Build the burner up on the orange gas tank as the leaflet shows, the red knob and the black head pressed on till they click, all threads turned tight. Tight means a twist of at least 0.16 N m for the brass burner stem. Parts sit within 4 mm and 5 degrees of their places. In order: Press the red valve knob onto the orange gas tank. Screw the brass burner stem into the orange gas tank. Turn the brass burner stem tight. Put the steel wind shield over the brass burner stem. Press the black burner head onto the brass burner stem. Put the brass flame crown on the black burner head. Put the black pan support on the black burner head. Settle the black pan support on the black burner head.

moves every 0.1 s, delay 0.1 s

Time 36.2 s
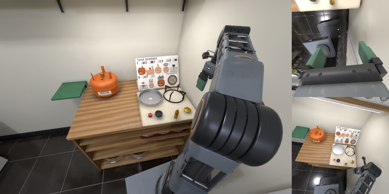C541 R572578350500600499595500530094e533544277

hold
B500500503
B500500509
B500500519
B500500529
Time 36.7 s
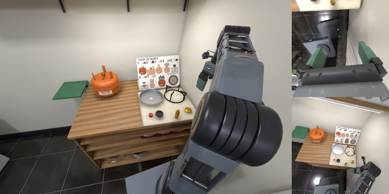C541 R572578350500600499595500530094e533544277

R499500500 B500500539
B500500547
B500500554
B500500561
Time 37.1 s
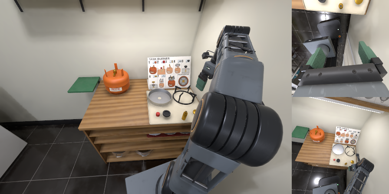C541 R572578350500600499595500530094e533544277

B500500566
B500500573
R499500501 B500500576
B500500580
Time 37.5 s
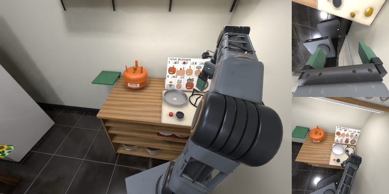C541 R572578350500600499595500530094e534544277

B500500582
B500500583
B500500582
B500500581
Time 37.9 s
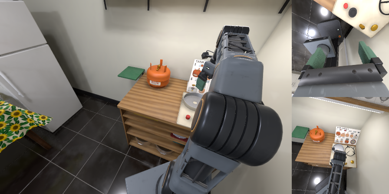C541 R572578350500600499595500530094e534544277

B500500580
B500500576
B500500572
B500500566
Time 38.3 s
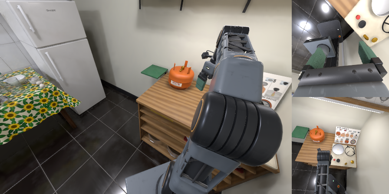C541 R572578350500600499595500530094e534544277

B500500558
B500500551
R501500499 B500500544
B500500535
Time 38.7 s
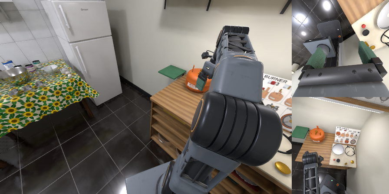C541 R572578350500600499595500530094e533544277

B500500526
B500500516
R501500500 B501500507
B507500504
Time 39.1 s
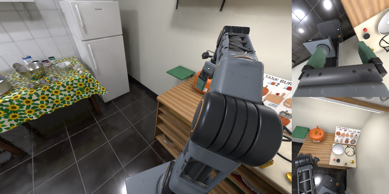C541 R572578350500600499595500530094e533544277

B519500509
R499500502 B533500517
B546501523
B555501528
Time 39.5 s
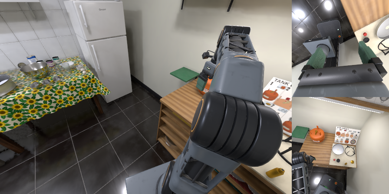C541 R572578350500600499595500530094e534544274

B559502529
B561502530
B556501527
B548501522
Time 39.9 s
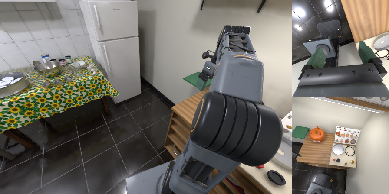C541 R572578350500600499595500530094e534544274

B538501519
B524500512
B510500503
B502500496
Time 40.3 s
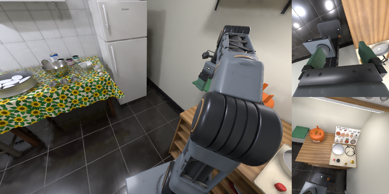C541 R572578350500600499595500530094e533544276

B501500489
B503500480
B505500472
B506500465
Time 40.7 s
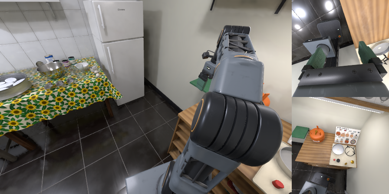C541 R572578350500600499595500530094e533544276

B507500458
R501500500 B508500452
B509500446
B511500440
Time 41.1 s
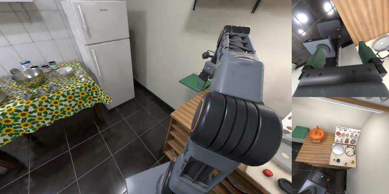C541 R572578350500600499595500530094e533544276

B512499434
R500500500 B513499429
B513499426
B513499424
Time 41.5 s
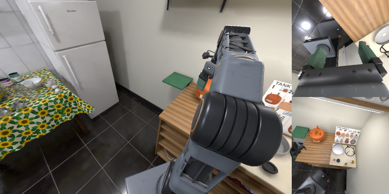C541 R572578350500600499595500530094e533544276

B514499420
B515499417
B515499415
R501500500 B515499415
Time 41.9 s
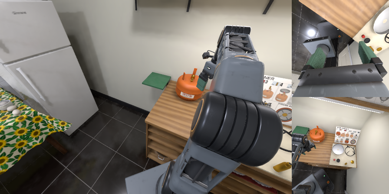C541 R572578350500600499595500530094e533544276

B515499414
B515499414
B515499416
B515499418
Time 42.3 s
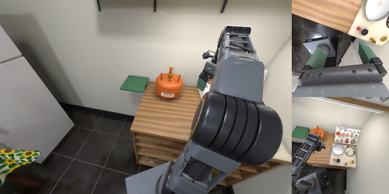C541 R573578350500600499595500530094e533544276

B514499422
B513499425
B513499428
B512499433
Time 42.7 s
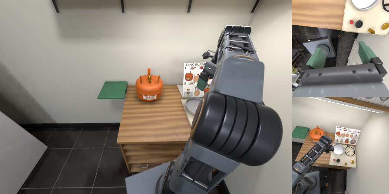C541 R573578350500600499595500530094e533544276

R499500500 B511499438
B510499445
B509499451
B508499458
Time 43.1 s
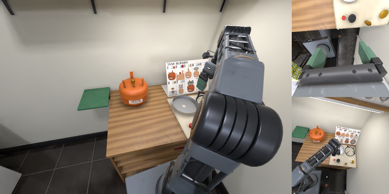C541 R572578350500600499595500530094e533544276

R500500500 B507500465
B505500471
B503500478
B502500486
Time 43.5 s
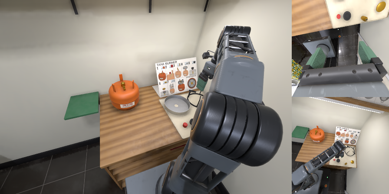C541 R572578350500600499595500530094e533544276

R499500500 B502500494
hold
B503500500
B506500500
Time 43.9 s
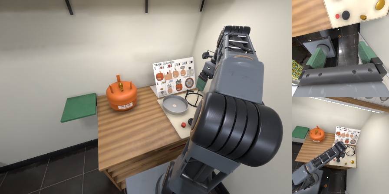C541 R572578350500600499595500530094e533544277

B508500501
B509500501
B509500501
B508500500
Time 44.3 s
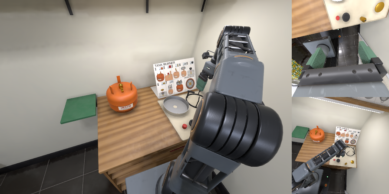C541 R572578350500600499595500530094e533544276

B506500500
B504500500
hold
hold
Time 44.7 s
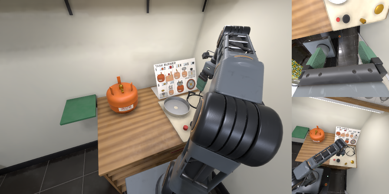C541 R572578350500600499595500530094e533544276

hold
hold
hold
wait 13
R499507501500504500497
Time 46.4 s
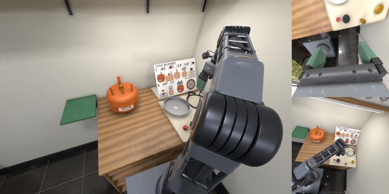C541 R572578350500600499595500530094e533544277

R498515502500509500491
R496523503500513500500
R496528503500516500484
R496531503500518500500
